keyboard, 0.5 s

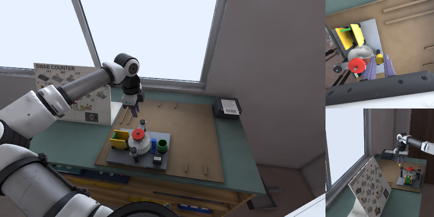R -118 440 439, 1 100 1, 14 -1 99, 19. Base. Head -20 43. Camera 596, 0 69 73, 100 0 0

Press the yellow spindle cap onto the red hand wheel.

> d14 f1 s77 x19
